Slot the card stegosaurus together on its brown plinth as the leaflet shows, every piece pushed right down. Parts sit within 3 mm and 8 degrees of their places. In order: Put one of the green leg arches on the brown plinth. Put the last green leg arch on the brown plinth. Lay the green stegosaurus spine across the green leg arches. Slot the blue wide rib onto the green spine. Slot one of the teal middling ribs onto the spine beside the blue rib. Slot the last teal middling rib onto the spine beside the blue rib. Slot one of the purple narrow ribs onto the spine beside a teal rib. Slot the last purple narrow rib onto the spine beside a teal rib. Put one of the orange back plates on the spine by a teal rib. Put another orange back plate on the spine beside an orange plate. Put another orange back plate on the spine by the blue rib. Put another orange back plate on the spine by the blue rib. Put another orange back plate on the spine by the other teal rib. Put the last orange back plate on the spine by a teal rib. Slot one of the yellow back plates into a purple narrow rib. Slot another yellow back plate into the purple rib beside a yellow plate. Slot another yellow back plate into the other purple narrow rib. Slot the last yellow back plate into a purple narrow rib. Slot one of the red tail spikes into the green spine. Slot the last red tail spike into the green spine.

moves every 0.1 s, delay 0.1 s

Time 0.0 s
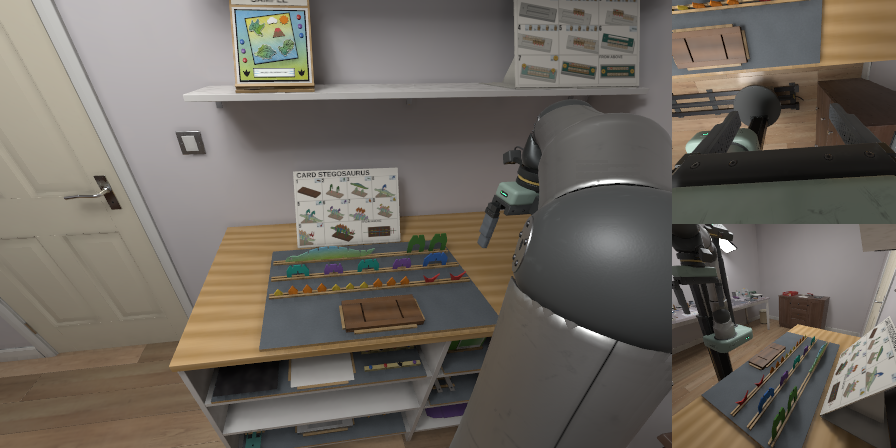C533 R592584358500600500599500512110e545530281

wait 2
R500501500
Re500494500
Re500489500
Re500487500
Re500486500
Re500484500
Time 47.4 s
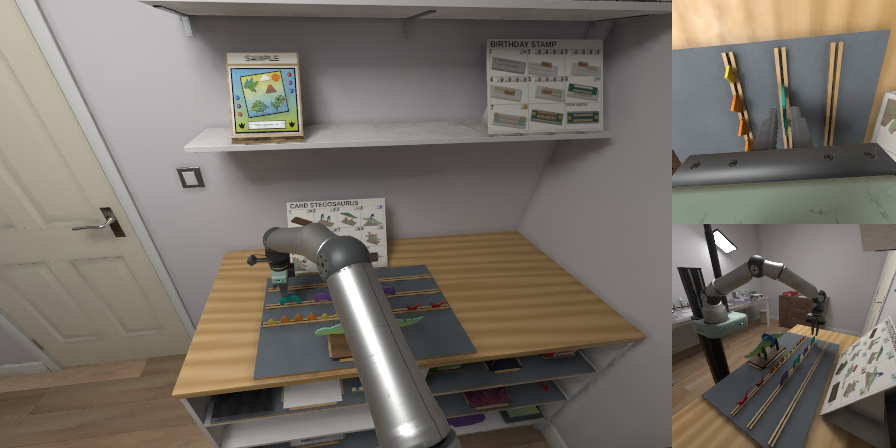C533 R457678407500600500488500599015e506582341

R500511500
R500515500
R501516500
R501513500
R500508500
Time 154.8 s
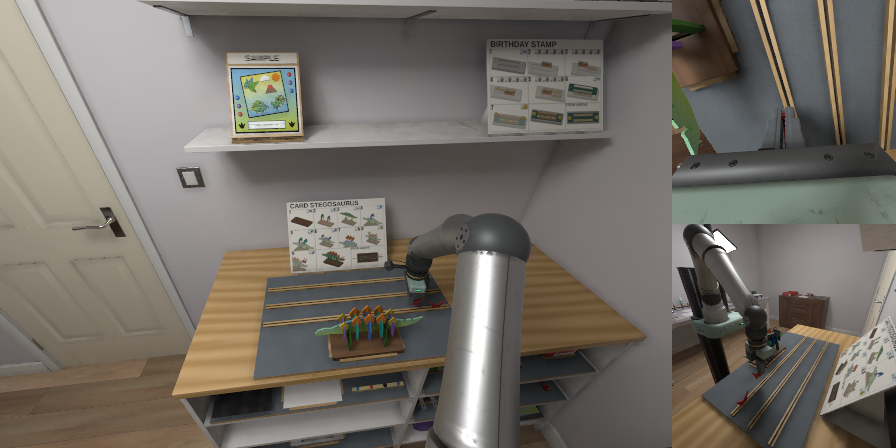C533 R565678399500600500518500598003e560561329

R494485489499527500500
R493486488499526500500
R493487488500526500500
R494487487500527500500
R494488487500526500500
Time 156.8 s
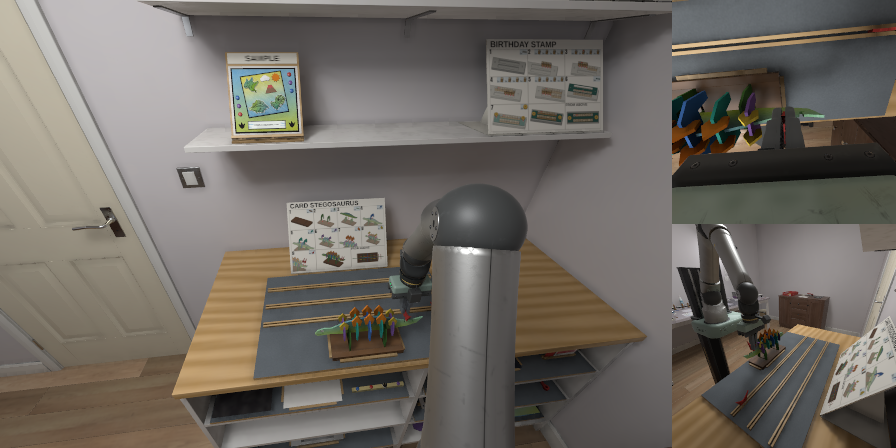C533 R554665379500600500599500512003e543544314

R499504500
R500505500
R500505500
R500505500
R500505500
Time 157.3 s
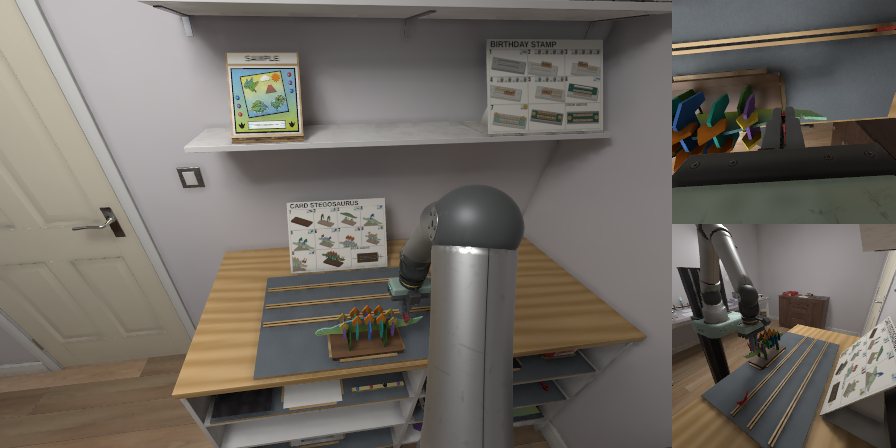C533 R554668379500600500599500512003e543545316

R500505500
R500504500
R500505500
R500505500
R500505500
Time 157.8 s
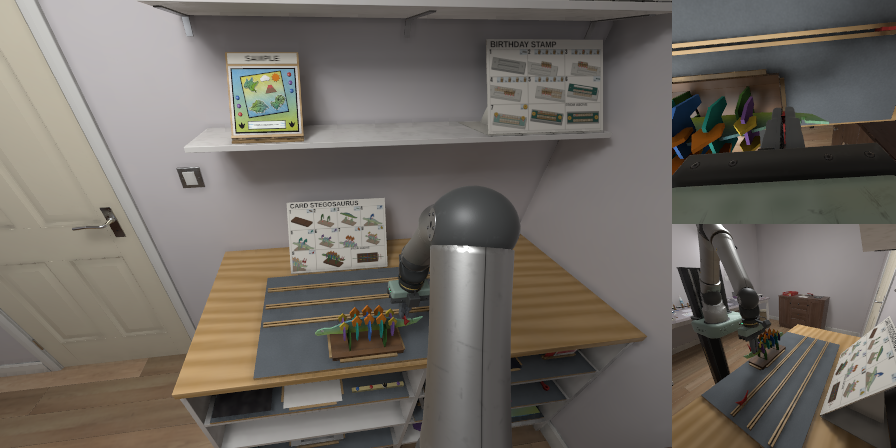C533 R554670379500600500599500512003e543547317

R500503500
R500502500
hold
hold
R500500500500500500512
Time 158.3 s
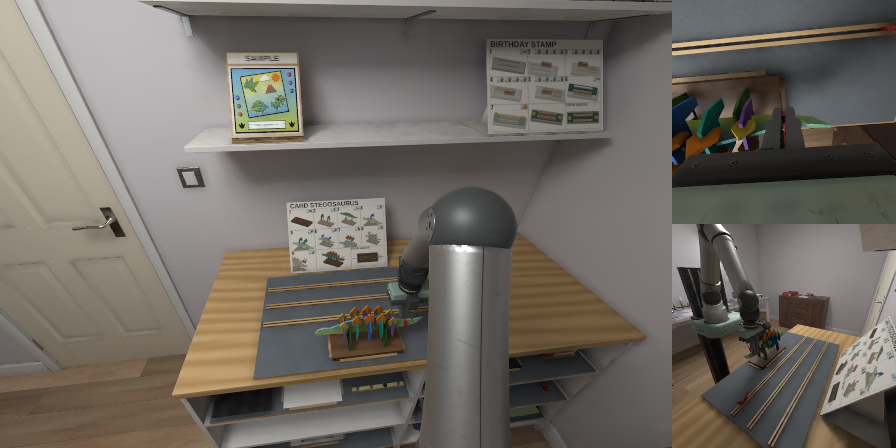C533 R554672379500600500599500512003e543547318

hold
hold
hold
R500498500
R500485500
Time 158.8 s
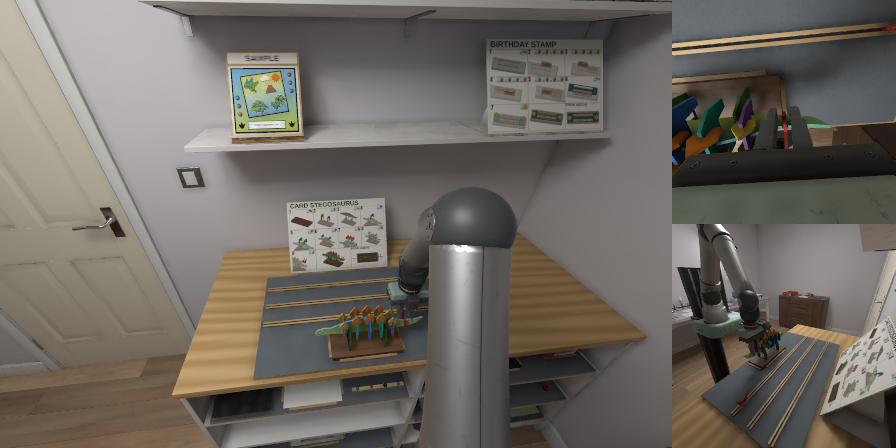C533 R554672379500600500599500512015e543547318

R501474501500499500500
R508479506500491500500
R516490512500483500500
R520499514500477500500
R520504514500474500500
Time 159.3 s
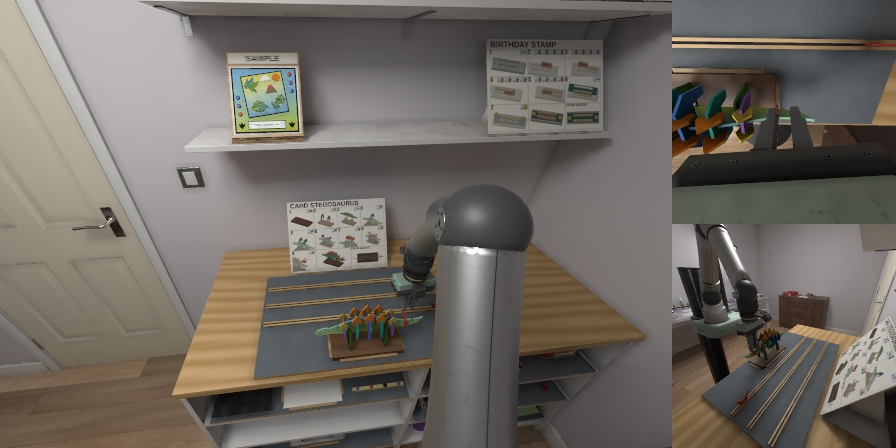C533 R558663382500600500595500530015e547546315

R519507515500473500500
R519508515500473500500
R519508514500473500500
R520508514501473500500
R520509514501473500500
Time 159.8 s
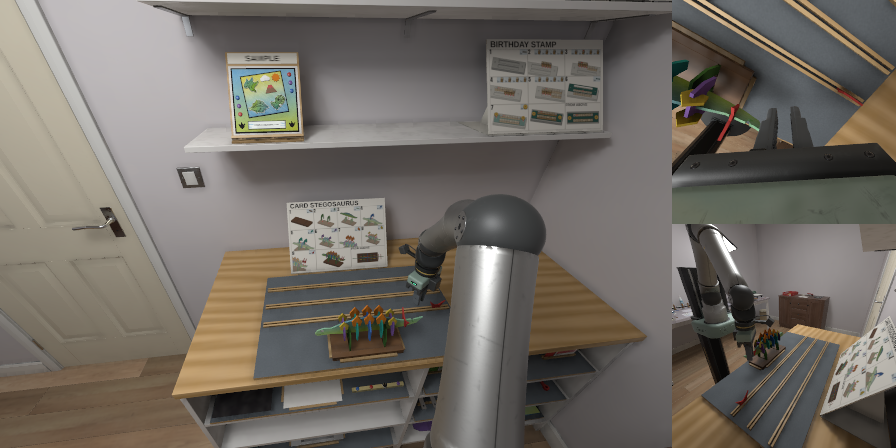C533 R569667390500600500567501574015e558553321

R519510514500473499500
R519511514500473499500
R519511514500473500500
R519512514500473500500
R518513514500474500500
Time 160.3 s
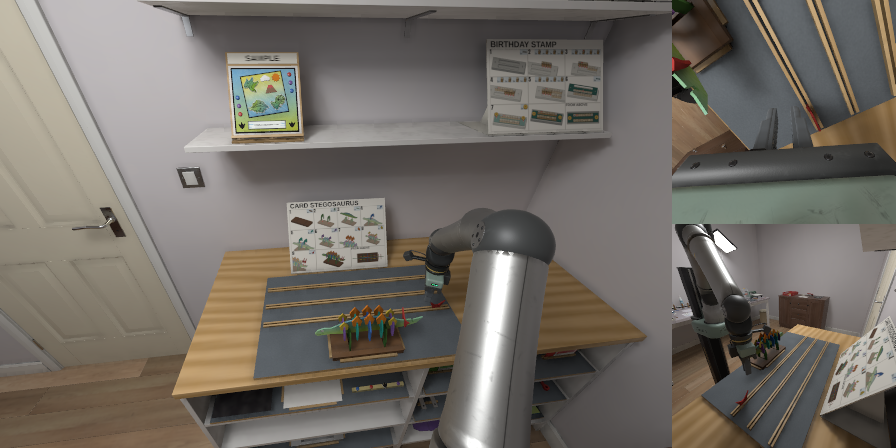C533 R580673398500600500521500598015e568562327

R517514513501478500500
R516515511501482500500
R510514507500489500500
R504511503
hold
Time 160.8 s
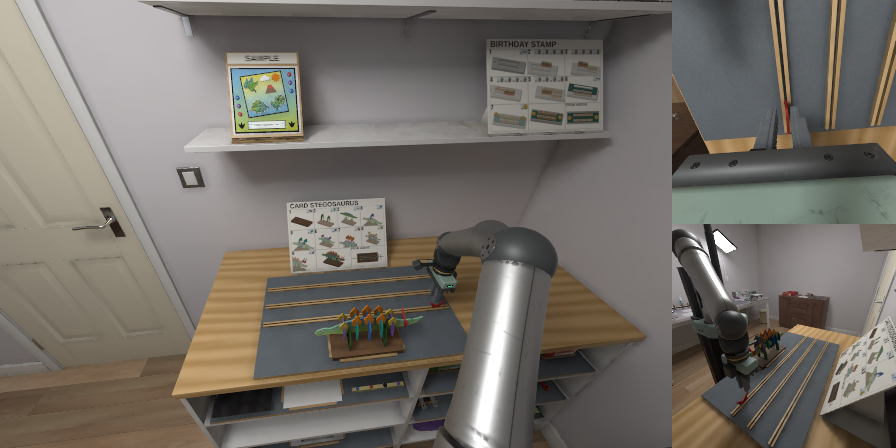C533 R588680404500600499488501599015e575571330

R500501500
hold
hold
R500506501
R501513501
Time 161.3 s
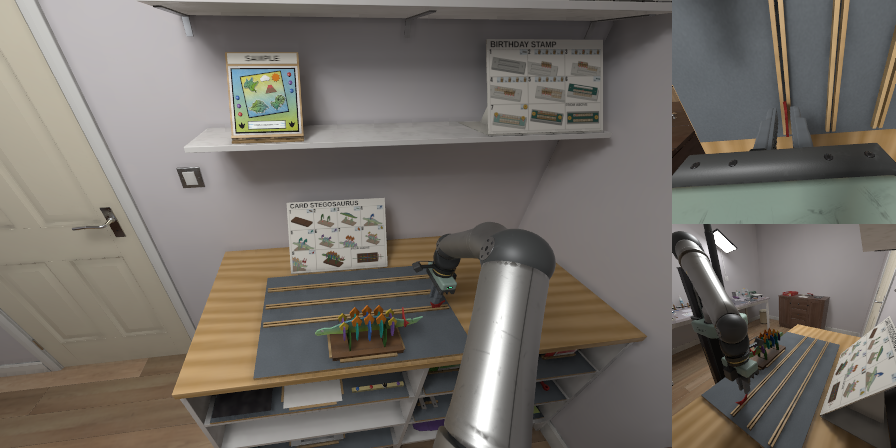C533 R588682404500600500488500599015e575572331

R501518501
R500519500
R500515500
R500510500
R500504500
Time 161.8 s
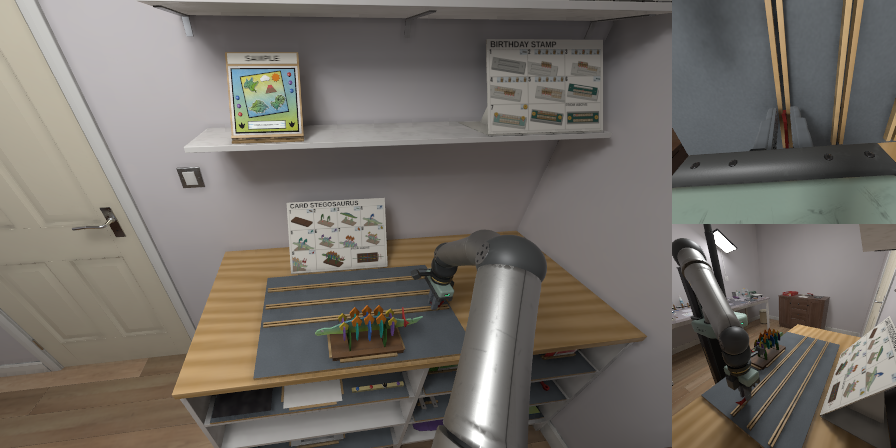C533 R588691404500600500488500599015e576577334

R500501500501500500485
hold
hold
hold
R500498500
R500488500
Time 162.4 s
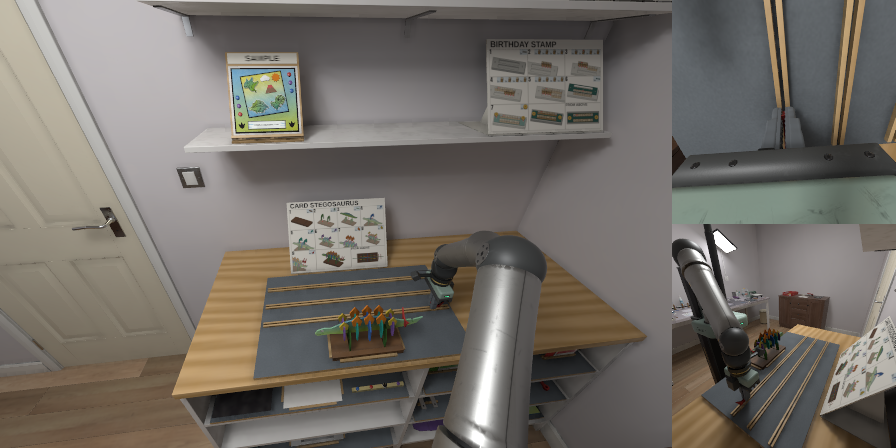C533 R588691404500600501488500599003e576577333

R499478500500501500500
R497473497500509500500
R495474495499518500500
R491476492499524501500
R489479491500527500500
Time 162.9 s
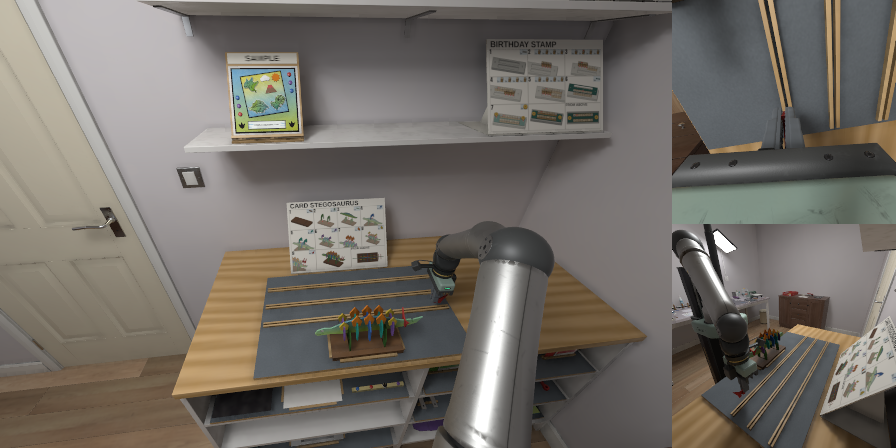C533 R586679403500600500507500600003e571567329

R487481489500527500500
R485482487500527500500
R484483486499527500500
R483485486499527500500
R483487485500527500500
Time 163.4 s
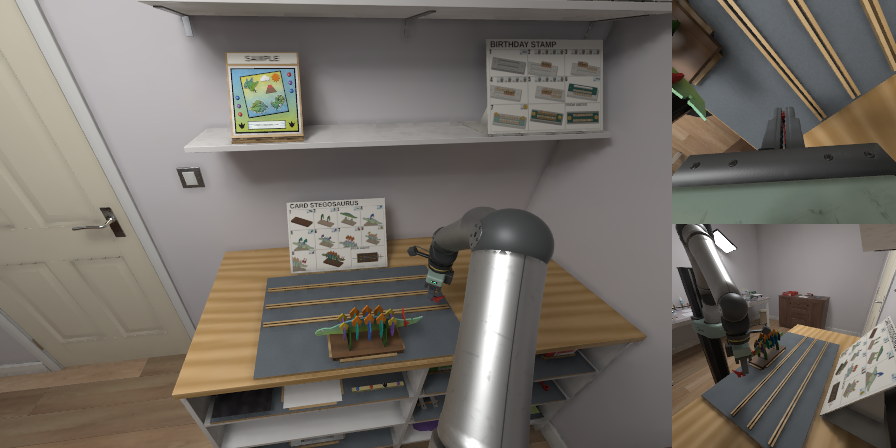C533 R578668396500600500557500582003e561556323

R483487484500527500500
R482488484500527501500
R481490484500527501500
R480491483499527500500
R480494482499526500500
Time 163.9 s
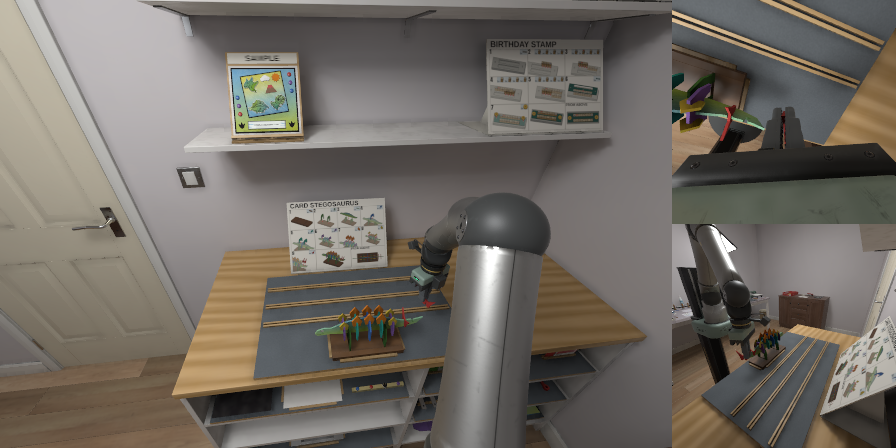C533 R568662387500600501591500542003e551547316

R481501483500522500500
R484507486500517500500
R490510492500509500500
R496510497
R500506499
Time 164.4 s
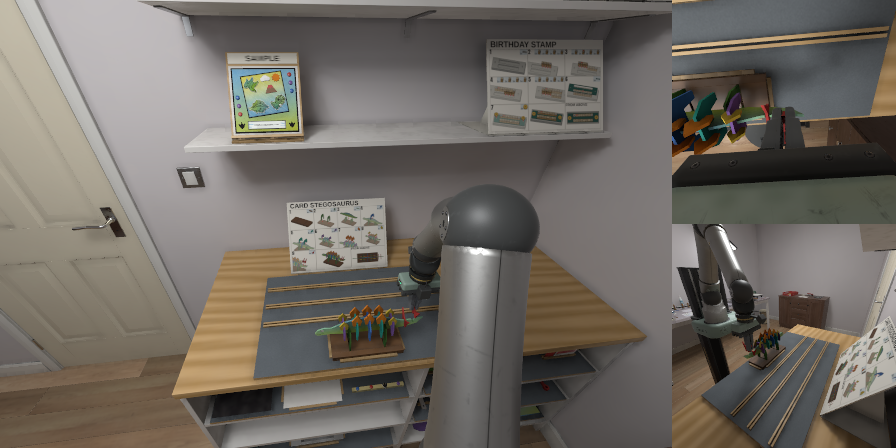C533 R560664380500600500599500512003e546545314

R500502500
hold
hold
R500501500
R499502500
R499504500
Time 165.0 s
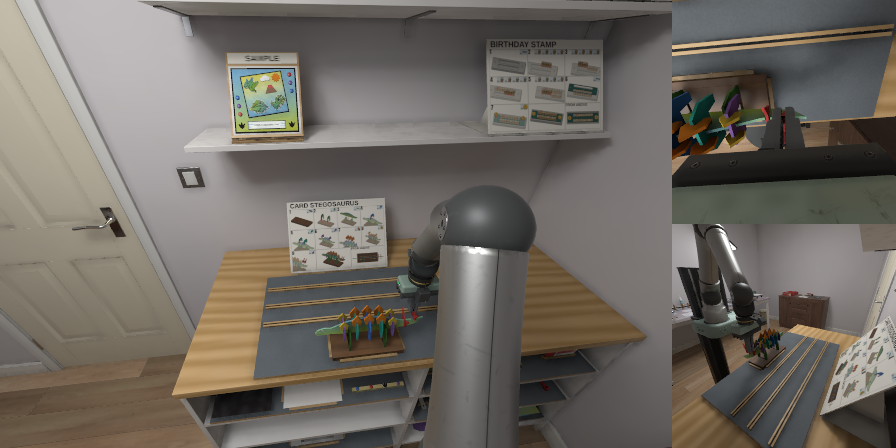C533 R560665380500600500599500512003e546545315

R500505500
R500505500
R500504500500501500500
R500505500
R500505500
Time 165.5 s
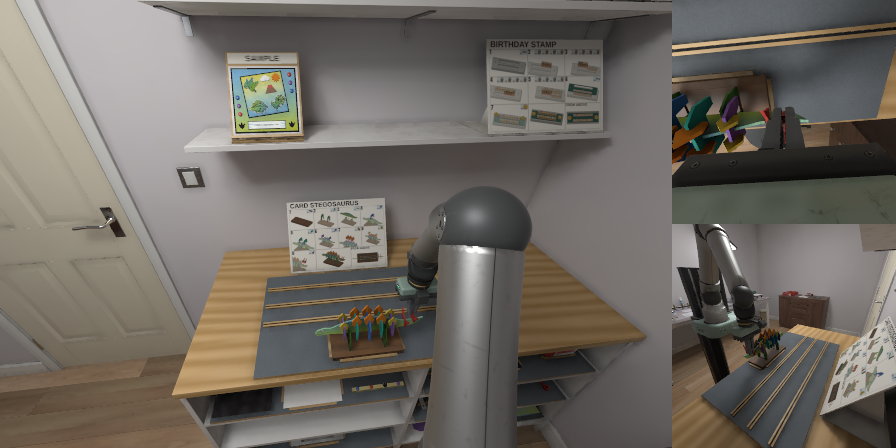C533 R560668380500600500599500512003e546546316

R500505500
R500505500
R500505500
R500505500
R500504500
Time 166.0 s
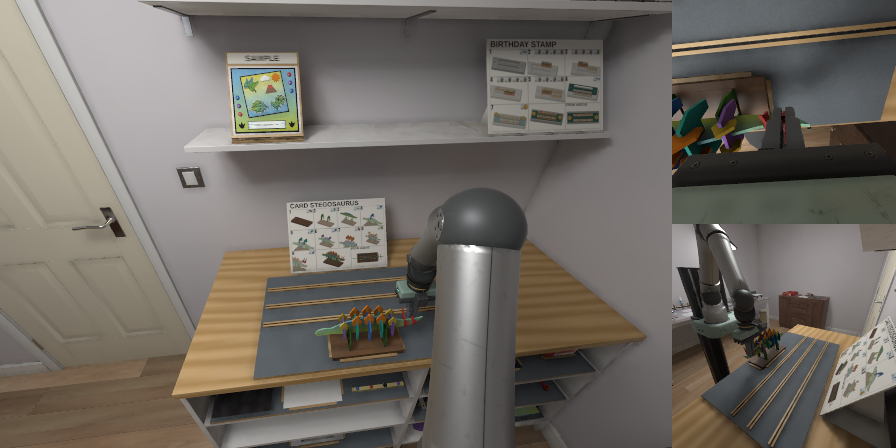C533 R560671380500600500599500512003e546547318

R500502500
R500501500
hold
hold
hold
R500500500500500500512
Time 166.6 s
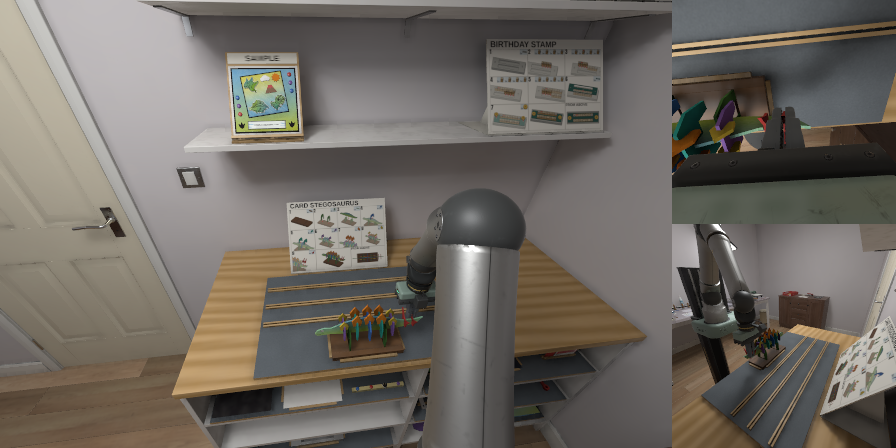C533 R560672380500600500599500512003e546548318

hold
hold
hold
R500492500
R500478500
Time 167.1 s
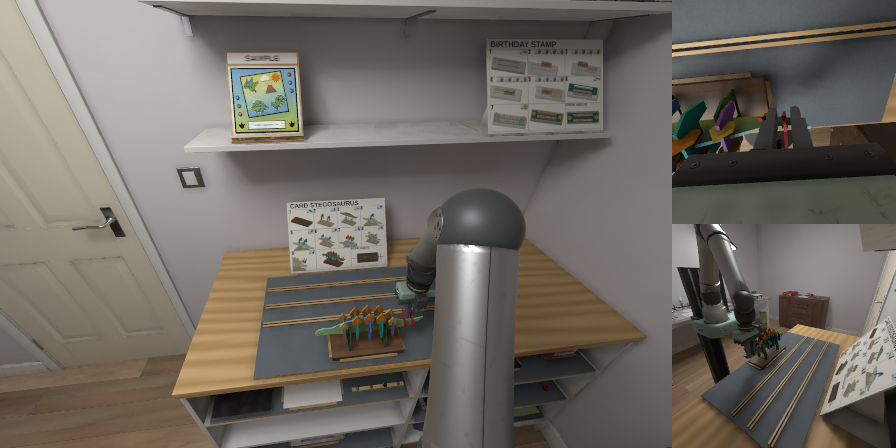C533 R560670380500600500599500512015e546547317

R497466501
R491460503
R485456505499500500535
R481455507
R480458508
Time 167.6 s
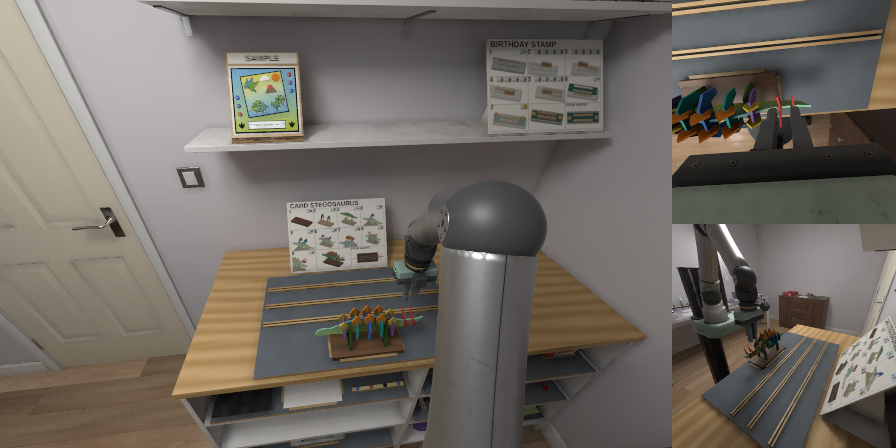C533 R554648382500600500599500511015e542540307

R480463507
R482470506
R484477506
R488487505
R494499502
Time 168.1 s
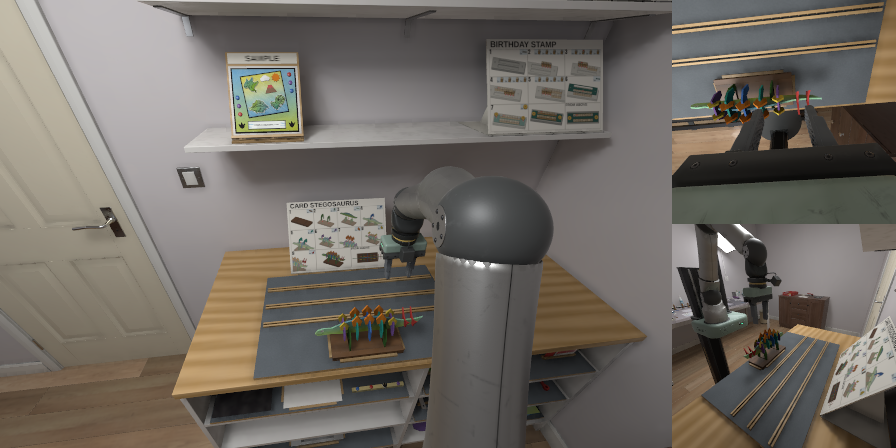C533 R545633385500600500599500512050e539537303

R498505501
hold
hold
hold
hold
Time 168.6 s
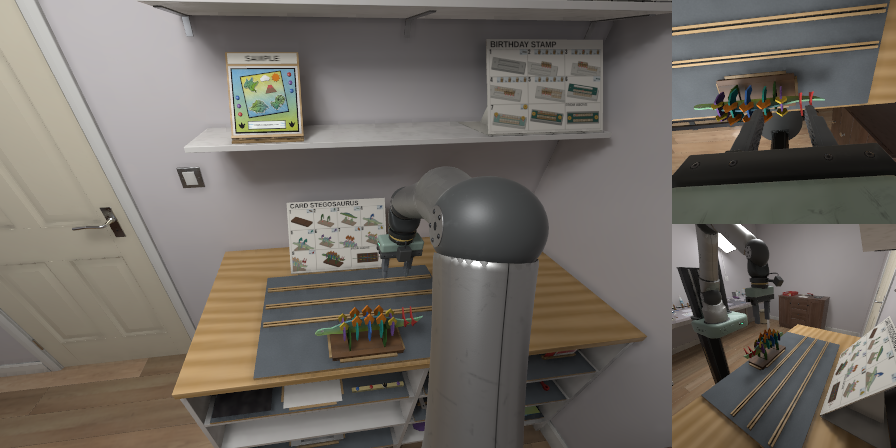C533 R544634385500600500599500512050e538538304

hold
hold
hold
hold
hold
